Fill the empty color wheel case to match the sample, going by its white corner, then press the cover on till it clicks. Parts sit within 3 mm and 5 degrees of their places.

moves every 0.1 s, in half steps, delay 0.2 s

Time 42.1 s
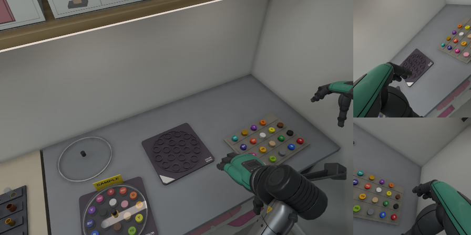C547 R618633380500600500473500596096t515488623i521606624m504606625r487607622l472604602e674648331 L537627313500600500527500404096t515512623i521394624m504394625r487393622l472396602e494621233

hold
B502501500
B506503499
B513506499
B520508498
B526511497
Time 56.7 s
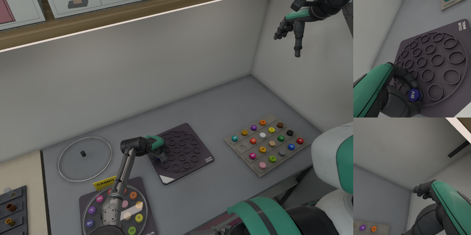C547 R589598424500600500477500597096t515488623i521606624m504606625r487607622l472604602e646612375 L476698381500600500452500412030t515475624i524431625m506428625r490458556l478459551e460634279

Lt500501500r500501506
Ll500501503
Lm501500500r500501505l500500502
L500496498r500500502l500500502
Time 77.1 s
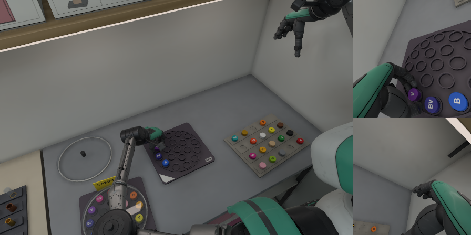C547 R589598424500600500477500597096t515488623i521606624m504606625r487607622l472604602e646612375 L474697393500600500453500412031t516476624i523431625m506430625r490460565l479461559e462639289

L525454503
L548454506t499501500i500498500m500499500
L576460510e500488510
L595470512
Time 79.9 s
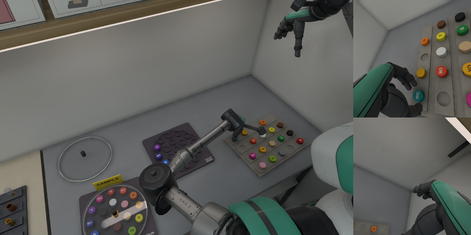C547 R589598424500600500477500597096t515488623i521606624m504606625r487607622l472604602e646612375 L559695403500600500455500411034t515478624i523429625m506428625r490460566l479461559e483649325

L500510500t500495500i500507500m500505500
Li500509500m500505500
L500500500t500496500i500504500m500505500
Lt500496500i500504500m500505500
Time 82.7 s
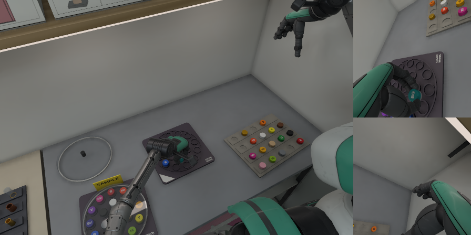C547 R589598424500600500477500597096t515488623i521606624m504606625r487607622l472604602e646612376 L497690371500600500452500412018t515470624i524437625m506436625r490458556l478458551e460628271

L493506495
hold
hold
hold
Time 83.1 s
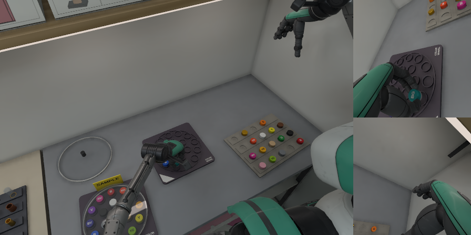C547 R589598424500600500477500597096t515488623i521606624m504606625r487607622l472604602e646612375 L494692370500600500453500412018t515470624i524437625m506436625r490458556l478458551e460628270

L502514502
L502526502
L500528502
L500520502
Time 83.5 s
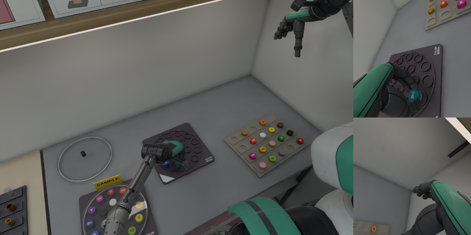C547 R589598424500600500477500597096t515488623i521606624m504606625r487607622l472604602e646612375 L495694370500600500453500412018t515470624i524437625m506436625r490458556l478458551e460629270

L500514500
L500510498
L500508500
L500504502t501488497i499505498m500505498r500499500
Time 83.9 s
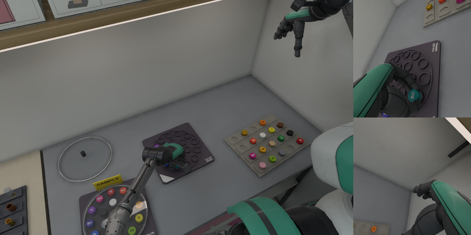C547 R589598424500600500477500597096t515488623i521606624m504606625r487607622l472604602e645612376 L495698370500600500453500412018t515470624i524438625m506436625r490458556l478458551e460630271

Lt500496499i500502500m500502500
Lt500501500i500499500m500499500r500501500
Lt500501500i500499500m500498500r500501500
Lt500501500i500498500m500497500
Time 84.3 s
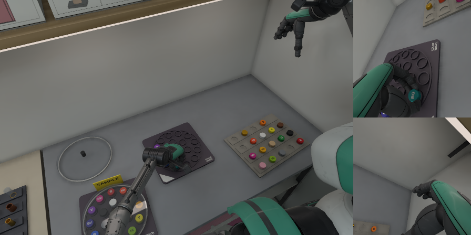C547 R589598424500600500477500597096t515488623i521606624m504606625r487607622l472604602e646612375 L495698371500600500453500412020t515472624i524438625m506437625r490457556l478458551e460630271

Lt500502500i500497500m500497501
Lt500503500i500496500m500495501
Lt500503500m500494501
Lt500501500m500494501
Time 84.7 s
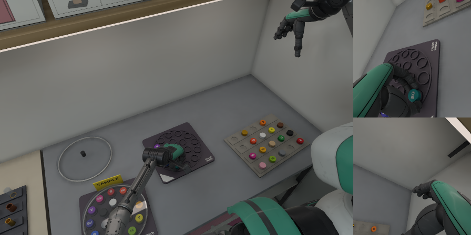C547 R589598424500600500477500597096t515488623i521606624m504606625r487607622l472604602e646612376 L495698371500600500453500412025t515474624i524434625m506435624r490458556l478459551e460630271

Lm500495502
Lm500495502
hold
hold
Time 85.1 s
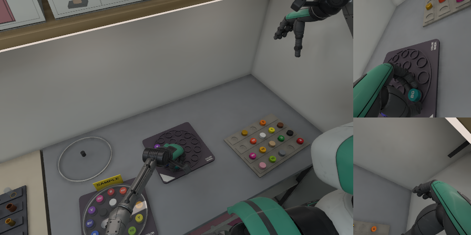C547 R589598424500600500477500597096t515488623i521606624m504606625r487607622l472604602e646612375 L495698371500600500453500412029t515475624i524433625m506432624r490458556l478459551e460630271

hold
hold
L500498498
L500492498
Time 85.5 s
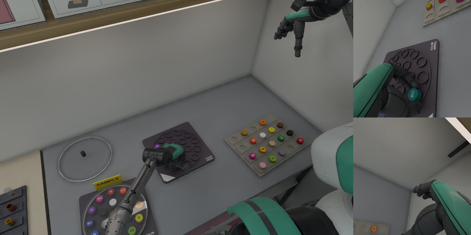C547 R589598424500600500477500597096t515488623i521606624m504606625r487607622l472604602e646612375 L495698371500600500453500412029t515475624i524433625m506431624r490458556l478459551e460630271

L500478498
L506464501m500501500
L527454502i500499500m500503499r500500502l500501501
L552456505t500502500i500497500m500501499r500500504l500501503
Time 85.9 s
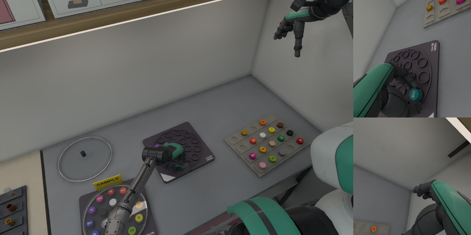C547 R589598424500600500477500597096t515488623i521606624m504606625r487607622l472604602e645612376 L495694370500600500453500412030t515475624i524432625m506428626r490458556l478459551e460629270

L580464509r500501503l500501503
L597472513m501499500r500501506l501501505
L607480513i500499500
L609486513r500501504l500500503e504524565
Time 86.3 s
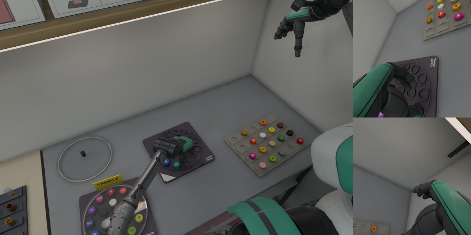C547 R589598424500600500477500597096t515488623i521606624m504606625r487607622l472604602e646612375 L509687372500600500453500412033t514477624i524429625m506429625r490459560l478460555e460631275

L611490512502498500500r500500502l500500502
L611492512r500500502l500500502
L611496512
L609498513
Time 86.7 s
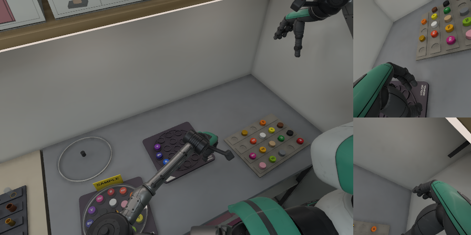C547 R589598424500600500477500597096t515488623i521606624m504606625r487607622l472604602e645612376 L531684374500600500453500412033t514477624i524429625m507429625r490460565l478460558e462637290

L609500513500498498500
L609502513e549528594
L611504512500498500500
L611504512
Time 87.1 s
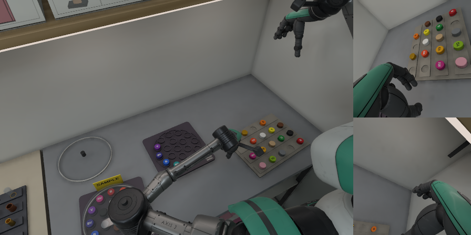C547 R589598424500600500477500597096t515488623i521606624m504606625r487607622l472604602e645612376 L553684377500600500454500411033t514477624i524429625m507429625r490460566l478460559e470644309

L611506512l500501501
L609508513
L609512511
L605514510500498500500e585516561
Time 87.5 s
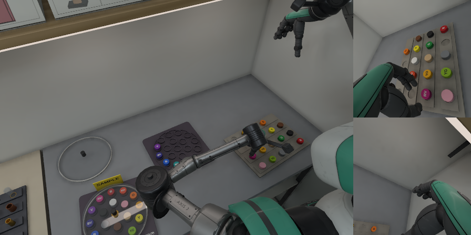C547 R589598424500600500477500597096t515488623i521606624m504606625r487607622l472604602e646612375 L575686379500600500454500411033t514477624i524429625m507429625r490460566l478461560e485649326

L596516510e581512550
L584516510e572510537
L567518508502500498500e557510526
L552518505
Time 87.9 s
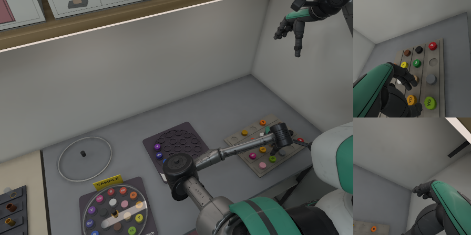C547 R589598424500600500477500597096t515488623i521606624m504606625r487607622l472604602e646612375 L595689381499600499455499411033t514477624i524429625m507429625r490460566l478461560e502652337

L533514503
L521508502
L508506500
hold
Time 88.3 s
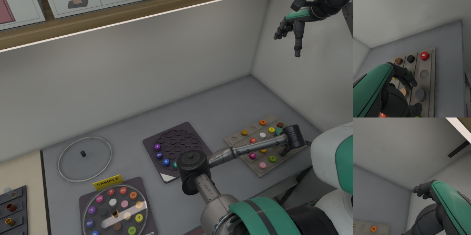C547 R589598424500600500477500597096t515488623i521606624m504606625r487607622l472604602e645612376 L603692382500600500455500411033t514477624i524429625m507429625r490460566l478461560e508653340

L500500500
hold
hold
L500514500
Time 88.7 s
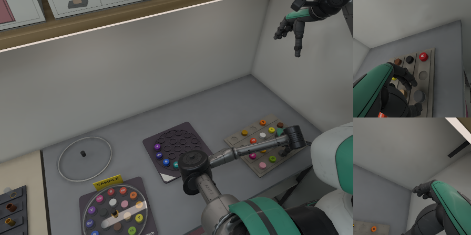C547 R589598424500600500477500597096t515488623i521606624m504606625r487607622l472604602e645612376 L604692382500600500455500411033t514477624i524429625m507429625r490460566l478461560e509654340

L500526502
L498528502
L500516502t501498500i500502500m500502500
L500510500t501496500i500505500m500504500
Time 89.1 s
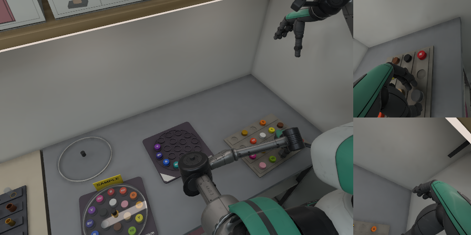C547 R589598424500600500477500597096t515488623i521606624m504606625r487607622l472604602e645613376 L604696382500600500455500411033t514477624i524429625m507429625r490460566l478461560e509655339

Lm500504500
Lt500496500i500505500m500504500
Lt500497500i500505500m500504500
Lt500497500m500504500
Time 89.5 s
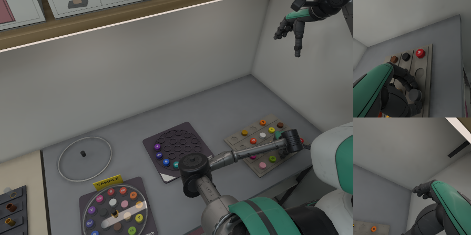C547 R589598424500600500477500597096t515488623i521606624m504606625r487607622l472604602e645612376 L604697383500600500455500411025t515473624i524434625m507433625r490460566l478461560e509656339

Lt500501500i500501500m500501500
Lt500494499i499502499m500502499l501500499
L500498498t501488497i499505498m499504498r500500497l501500497
L498482498t501483495i499507498m499507497
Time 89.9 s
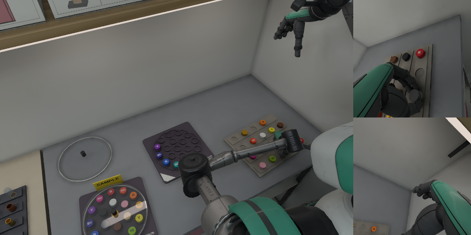C547 R589598424500600500477500597096t515488623i521606624m504606625r487607622l472604602e645612376 L604697383500600500455500411022t515472624i524437625m507435625r490460566l478461560e509656339

L494464499r500500497l501500497
L471454500500498500500i499508498m500508498r500500497l501499497
L445456500m500508497
L414462500500496500500r500500497l500500498e429476475
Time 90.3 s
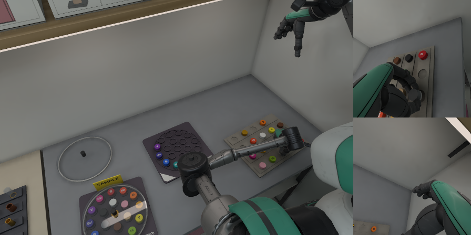C547 R589598424500600500477500597096t515488623i521606624m504606625r487607622l472604602e645612376 L602692382500600500455500411018t515469624i524437625m506436625r490460562l479461556e507654339

L398470500r500500497l500500498e416476461
L389478498500496500500e411478450
L387486498500496500500
L387490498498494502500r499499498l500499498
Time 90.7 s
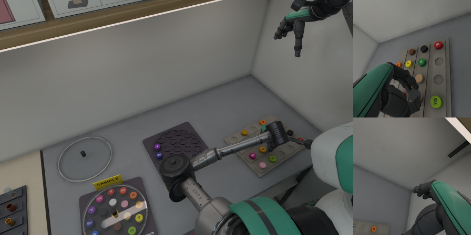C547 R589598424500600500477500597096t515488623i521606624m504606625r487607622l472604602e645612376 L582686383501600500458501409018t515470624i524438625m506436625r491460559l479461553e491650331

L385492499498494502500
L387496498500494500500
L385498501500494500500
L387500498498494500500r500498499l500499499e446470422
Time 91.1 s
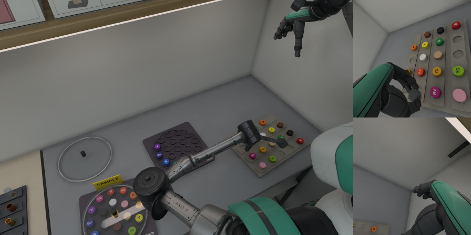C547 R589598424500600500477500597096t515488623i521606624m504606625r487607622l472604602e645613376 L559684383500600501461501408018t515470624i524438625m506436625r490459557l479460552e476647317

L385500499498494500500e452466420
L385502499500492502500e460468421
L385504501500492502500
L387506500500494500500
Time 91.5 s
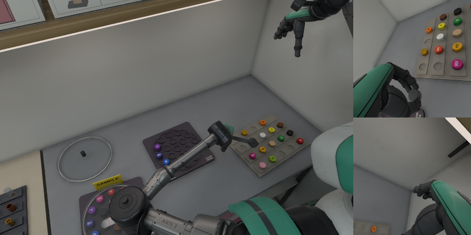C547 R589598424500600500477500597096t515488623i521606624m504606625r487607622l472604602e646612375 L536684383500600500466500406018t515470624i524438625m506436625r490457556l478459551e465641301

L387508500500494500500
L387510498500494500500
L389514498498494500500
L397514498498494500500
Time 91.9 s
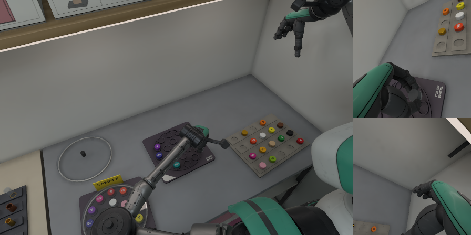C547 R589598424500600500477500597096t515488623i521606624m504606625r487607622l472604602e646612375 L514686383500600500470500405018t515470624i524438625m506436625r490457556l478459551e461636287

L412516499500494502500
L428518499
L445518500500496500500
L463514500
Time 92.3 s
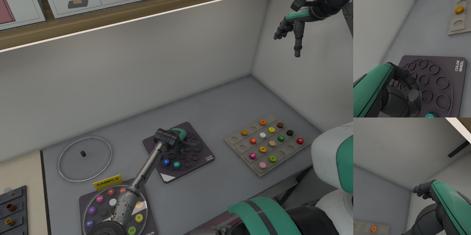C547 R589598424500600500477500597096t515488623i521606624m504606625r487607622l472604602e646612375 L495689383500600500473500404018t515470624i524438625m506436625r490457556l478459551e460633280

L477510499500498500500
L489506498
hold
hold
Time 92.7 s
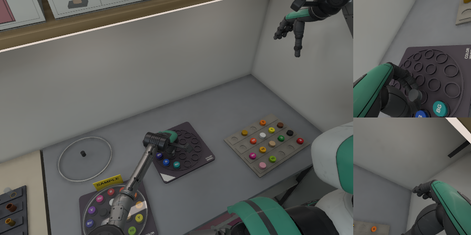C547 R589598424500600500477500597096t515488623i521606624m504606625r487607622l472604602e646612375 L490692383500600500475500403018t515470624i524438625m506436625r490457556l478459551e460633278

L500498500
hold
L503504503
L506516507
